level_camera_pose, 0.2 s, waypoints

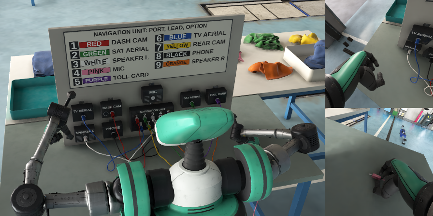R 445 1274 1517, -7 93 36, 98 -1 21, 12, tips 18 28 106, 17 66 108, 6 43 74, -10 40 66, -21 39 60. L -349 1023 1244, 36 91 20, 88 -26 -41, 10, tips 17 -29 106, 18 -65 108, 6 -44 74, -10 -40 66, -21 -39 59. Base. Camera 1272, 2 57 82, 100 -3 0
R611819629493593536598499521012t500500500i500500500m500500500r500500500l500500500 L413756561536591520588474459010t500500500i500500500m500500500r500500500l500500500 B500500500

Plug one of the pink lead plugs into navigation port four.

R611820629492593537598499522007t500504500i501496500 L413756561536591520588474459011r500500499
